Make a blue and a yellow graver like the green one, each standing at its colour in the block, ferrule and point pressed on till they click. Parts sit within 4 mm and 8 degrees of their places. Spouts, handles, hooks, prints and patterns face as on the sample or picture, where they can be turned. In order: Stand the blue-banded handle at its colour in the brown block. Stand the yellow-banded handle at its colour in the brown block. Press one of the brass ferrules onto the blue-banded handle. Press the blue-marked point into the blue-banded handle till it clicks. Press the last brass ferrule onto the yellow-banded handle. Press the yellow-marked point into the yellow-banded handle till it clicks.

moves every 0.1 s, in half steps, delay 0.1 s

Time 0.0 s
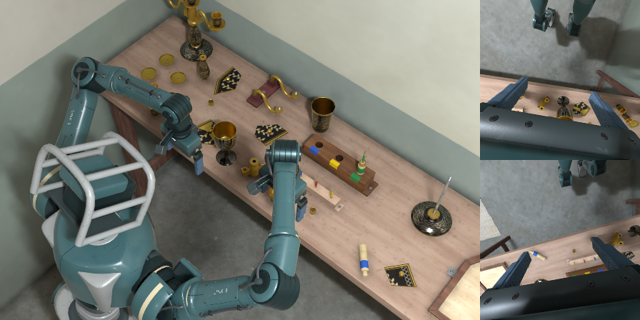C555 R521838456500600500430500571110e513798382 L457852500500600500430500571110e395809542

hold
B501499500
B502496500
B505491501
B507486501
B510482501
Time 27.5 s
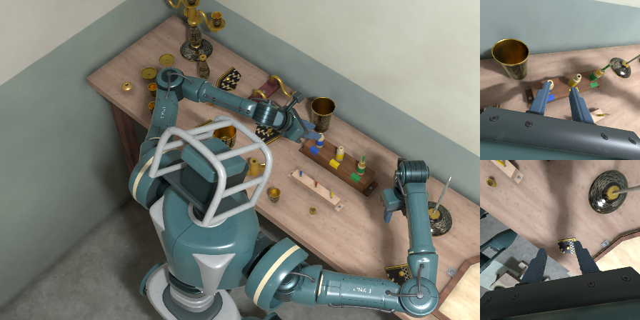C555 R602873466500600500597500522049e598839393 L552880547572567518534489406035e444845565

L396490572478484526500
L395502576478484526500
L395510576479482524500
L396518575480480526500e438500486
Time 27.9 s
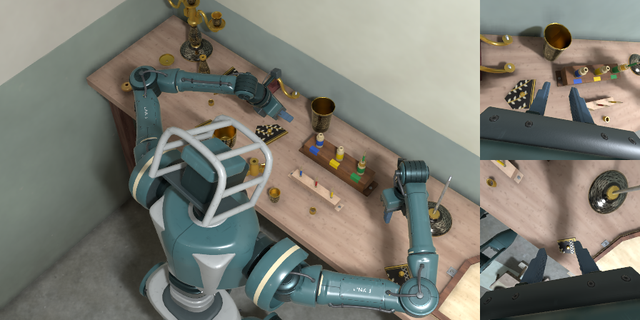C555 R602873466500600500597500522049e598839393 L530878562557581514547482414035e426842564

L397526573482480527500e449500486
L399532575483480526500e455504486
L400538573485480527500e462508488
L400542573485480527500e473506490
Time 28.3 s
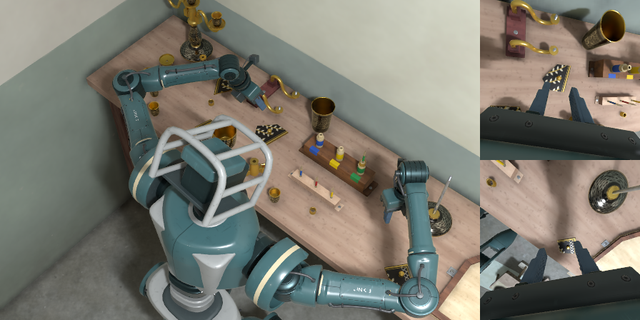C555 R602873466500600500597500522049e598839393 L509884578540591510562481424035e414842561

L403546570488480527500e482506493
L405550572488478527500e486506494
L407556569489478528500
L410560566490478527500
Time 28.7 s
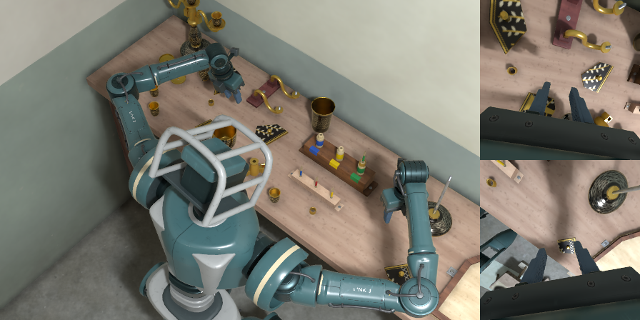C555 R602873466500600500597500522049e598839393 L489894593520598505576488436035e409844559

L416562560492480526500
L431556547495482523500
L455542532497488517500
L476524516500494508500
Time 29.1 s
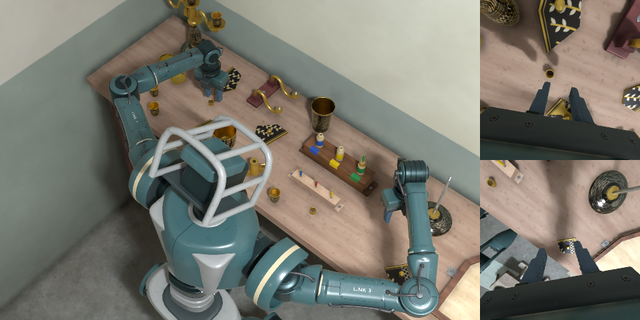C555 R602873466500600500597500522049e598839393 L473906605502600501585498448035e410846560

L492510506500498503500
hold
hold
hold
hold
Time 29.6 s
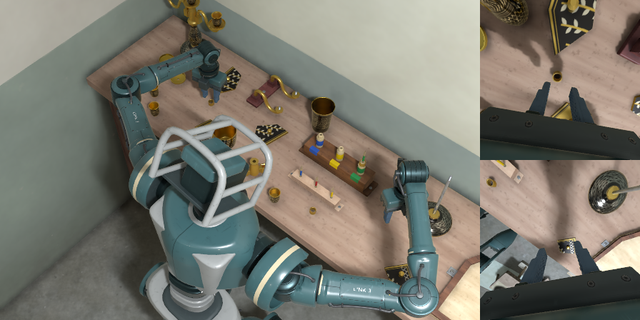C555 R602873466500600500597500522049e598839393 L471908606500600500586500449035e411847560

L499508507
L499520516
L497534517499500501500
L499542513
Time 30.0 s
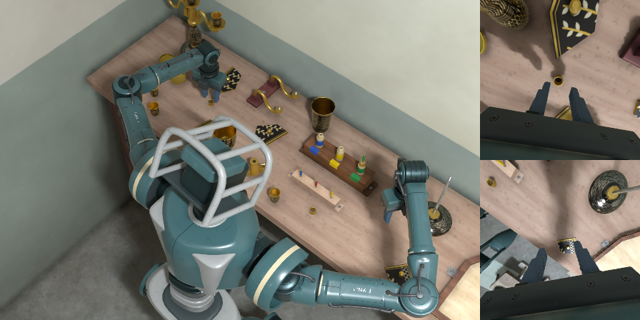C555 R602873466500600500597500522049e598839393 L471911608500600500586500449035e412848561

L499536507
L499524501
L500510500
hold
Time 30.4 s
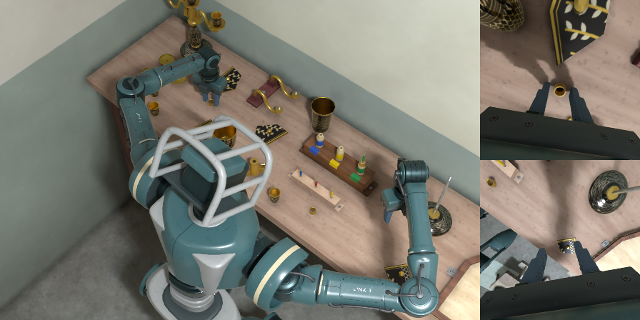C555 R602873466500600500597500522049e598839393 L471917609500600500586500449035e414850561

hold
L500500500500498500465
hold
L500500500500500500500
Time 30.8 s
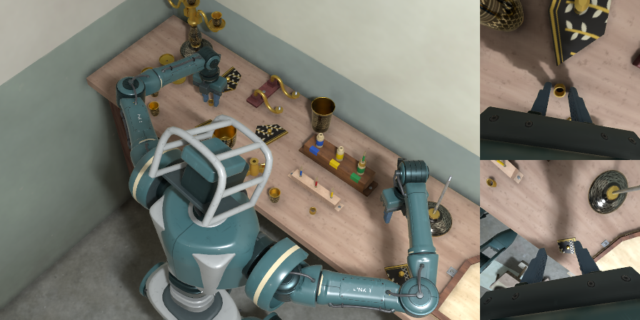C555 R602873466500600500597500522049e598839393 L471918609500600500586500450027e414850561

hold
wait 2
L500498500
L503486497
L508470494
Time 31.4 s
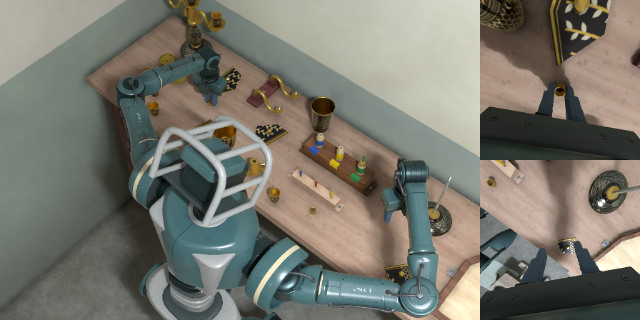C555 R602873466500600500597500522049e598839393 L471917609500600500586500449019e414850561

Re500500500 L528448483e506478503
L549432470e516472504
L569428455
L579434448
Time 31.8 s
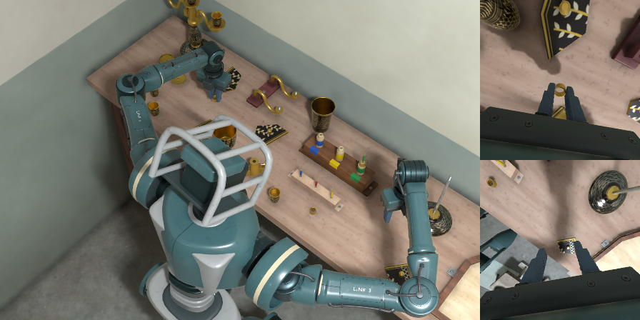C555 R602873466500600500597500522049e598839393 L476908606500600500586500449019e415846562

L587442445
L590452443
L596460440e564478509
L597466438e569476506
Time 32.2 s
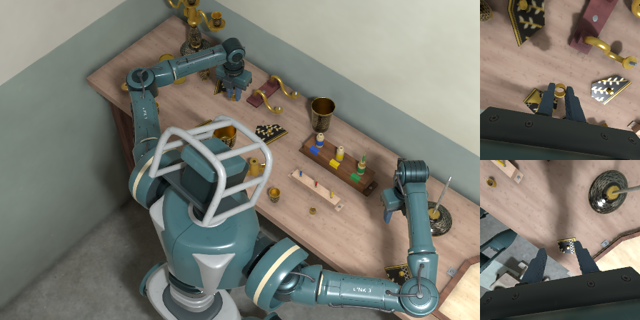C555 R602873466500600500597500522049e598840393 L493895594499600500586501449019e425843564

L597470438e575480503
L597476438e576484499
L598480437e581484495
L598482437
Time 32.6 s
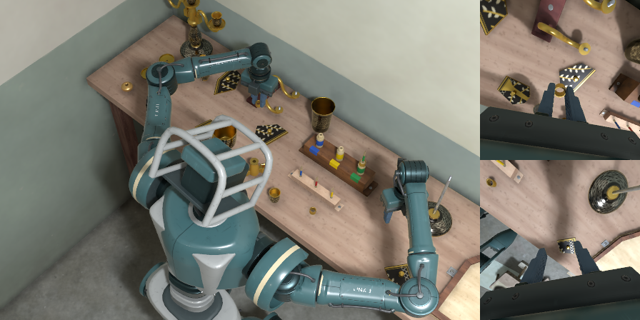C555 R602873466500600500597500522049e598840393 L514889581499600500586501449019e440838565

L598486437
L598490437
L600492435
L598494437e596488462
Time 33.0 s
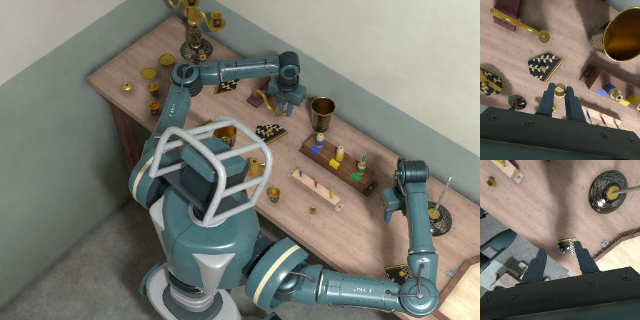C555 R602873466500600500597500522049e598839393 L534886567499600500586501449019e460836562

L596496440
L587496445
L563500458
L539500474
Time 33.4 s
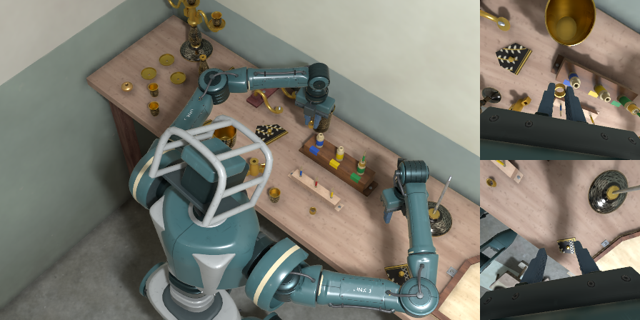C555 R602873466500600500597500522049e598840393 L554885555499600500586501449019e479835553

L518500490
L506500497
hold
hold
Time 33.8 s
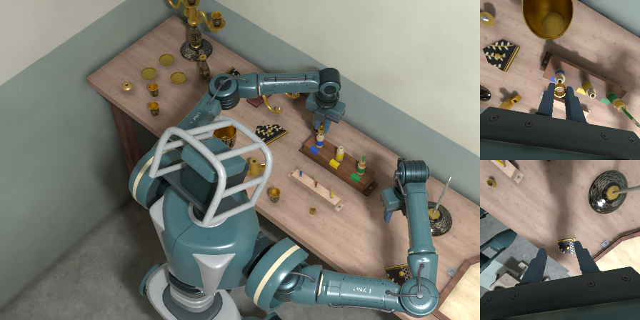C555 R602873466500600500597500522049e598840393 L559885551499600500586501449019e485836549

L500504500
L500510503
L500518503
L500526506500500497500
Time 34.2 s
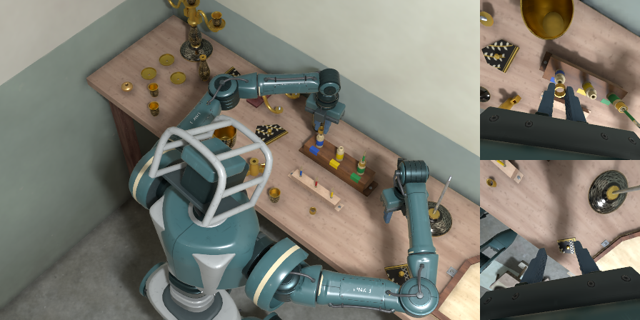C555 R602873466500600500597500522049e598840393 L559886551499600500586501449019e484836550

L500526503
L500524503
L500528500
L500532500
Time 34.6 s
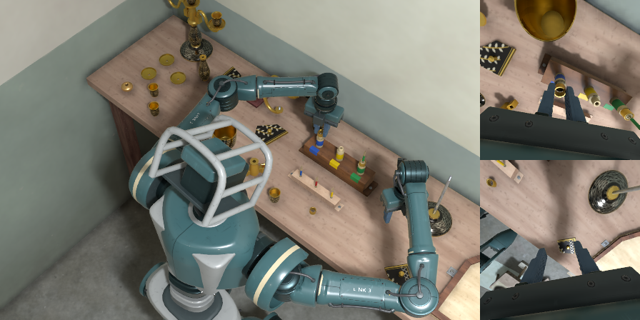C555 R602873466500600500597500522049e598840393 L559891552501600500586499449019e484839551

L500530500
L500532500e503506500
L500538500e506510500
L500540500
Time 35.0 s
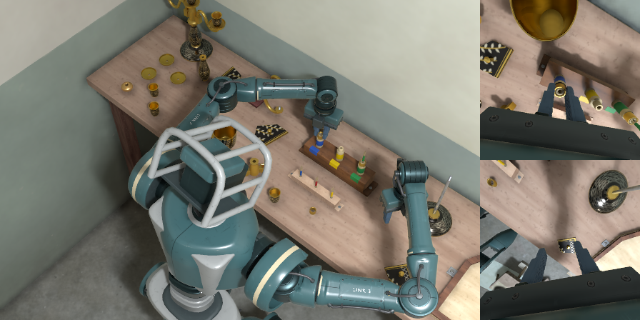C555 R601873465500600500597500522049e598839393 L560894552502600500586499449019e484840551

L500542500
hold
hold
L500520500
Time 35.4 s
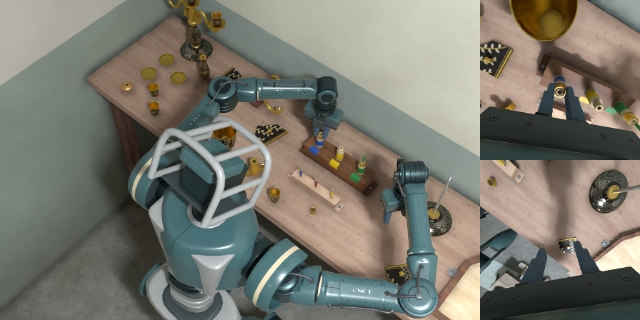C555 R601873465500600500597500522049e598840393 L560894552501600501586499449019e484840551

L500504500497500503513
L500502500
L500498500500500500500
hold
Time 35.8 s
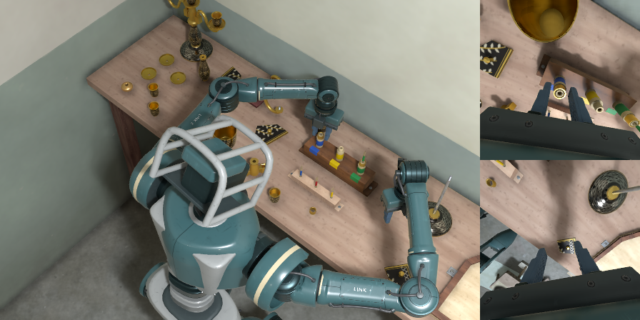C555 R602873466500600500597500522049e598840393 L560895552500600499586500449032e484840551

L500494500500500500488
L500488500
L497476494
L484470473
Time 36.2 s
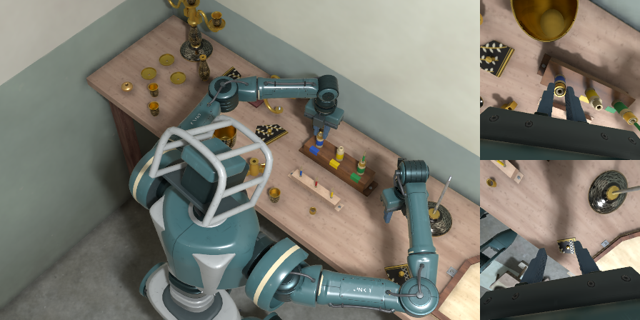C555 R602873466500600500597500522049e598840393 L559893552500600499586500449020e484840550

L468474447
L454490427e462484522
L451508418e463490520
L453524423500500500500
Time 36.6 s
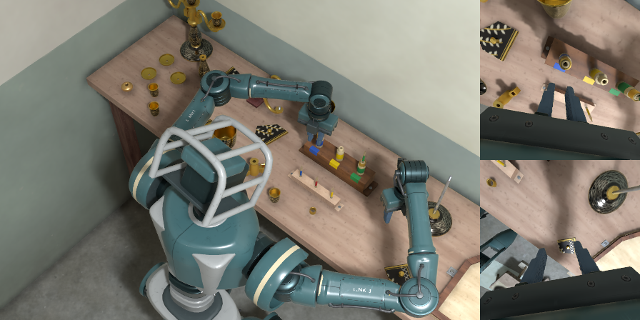C555 R602873466500600500597500522049e598840393 L552889540500600500586500449020e479836553

L458532431
L471530452
L483522472
L493512487
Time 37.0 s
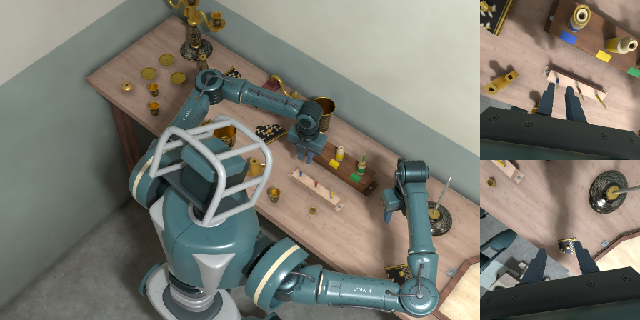C555 R602873466500600500597500522049e598839393 L544894528500600500586500449020e474837556

hold
hold
hold
hold
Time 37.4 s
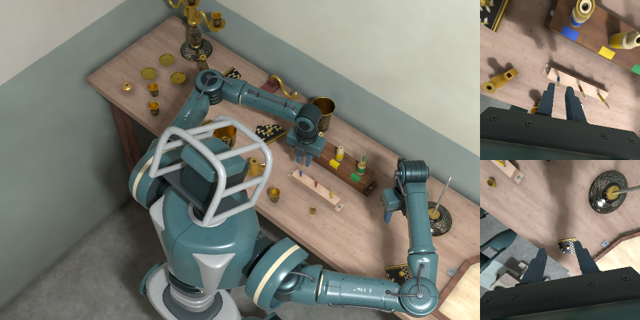C555 R602873466500600500597500522049e598839393 L544895527500600500586500449020e474838556

hold
hold
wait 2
L497508500
L496518499
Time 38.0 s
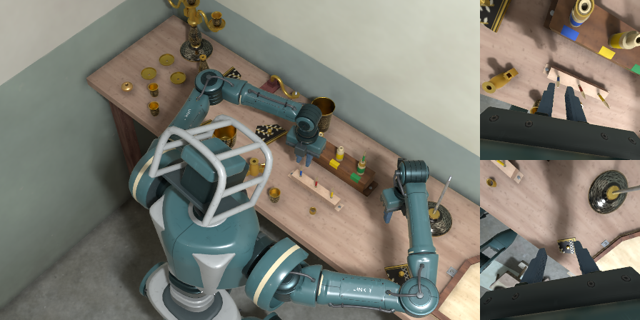C555 R602873466500600500597500522049e598839393 L544895527500600500586500449020e474838556

L494530500500502500500
L496536499
L497540500
L500538500e504508499
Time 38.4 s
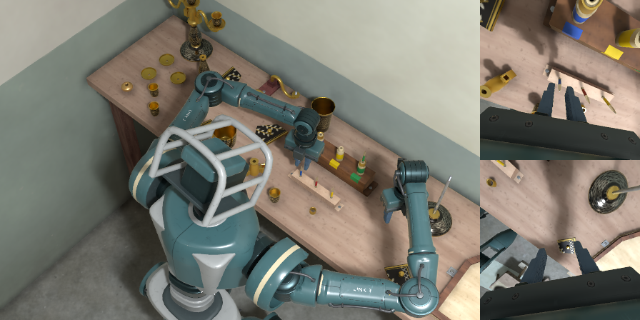C555 R602873466500600500597500522049e598839393 L543901527500600500586500449020e474841557

L500528500e504508499
L500516500e504506499
hold
hold
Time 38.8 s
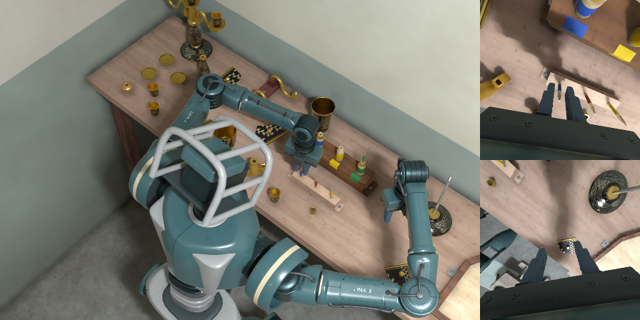C555 R602873466500600500597500522049e598840393 L543907526500600500586500449020e474843557

L500500500
L500500500500500500480
hold
hold
hold
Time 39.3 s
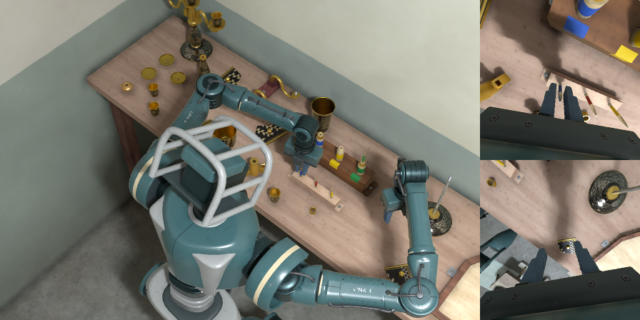C555 R602873466500600500597500522049e598840393 L543907527500600500586500449010e474843557

hold
hold
L500492500
L500480500
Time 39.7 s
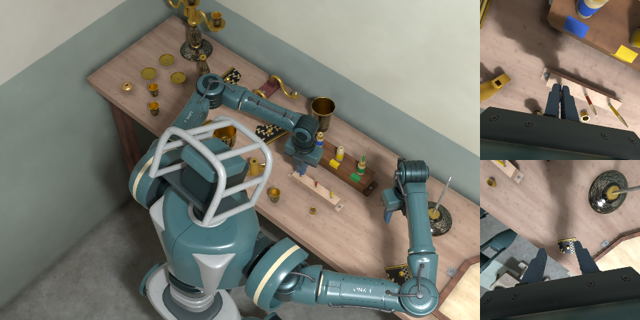C555 R602873466500600500597500522049e598840393 L543907527500600500586500449005e474843557

L503458503
L504430507
L513412518
L523406534
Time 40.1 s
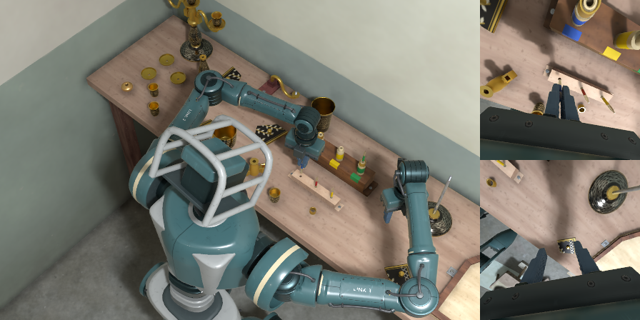C555 R602873466500600500597500522049e598840393 L544896528500600500586500449005e474840557

L533412549e515460484
L543426565e524464479
L547448574
L550470577
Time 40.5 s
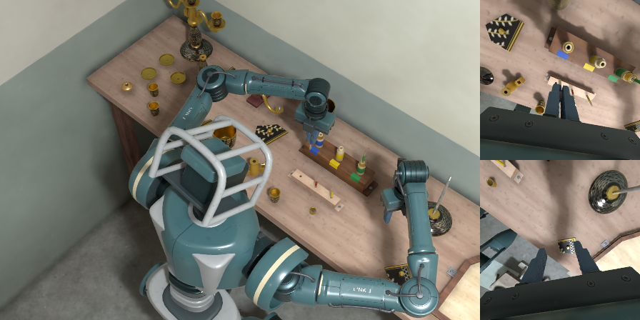C555 R602873466500600500597500522049e598840393 L551879539500600500586500449005e477832554

L543486567
L530500546
L517504525
L506504511
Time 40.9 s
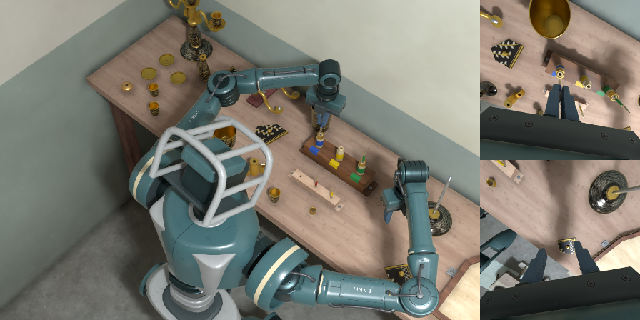C555 R602873466500600500597500522049e598840393 L559876551500600500586500448005e484831549

hold
hold
hold
L500504500
L501510501
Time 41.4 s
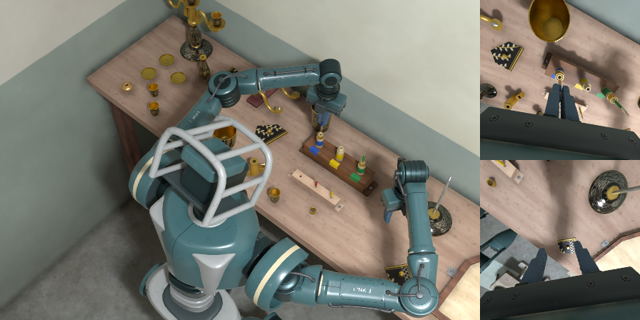C555 R602873466500600500597500522049e598840393 L560877552500600500586500448005e485832548

L501518501
L499524501
L497526500
L499528501501500501500
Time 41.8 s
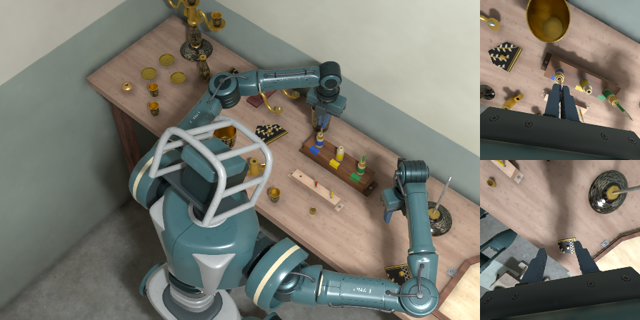C555 R602873466500600500597500522049e598840393 L560880552500600500586500449005e485834549

L501530501e499510501
L501532499e497508503
L500532500
L499536501
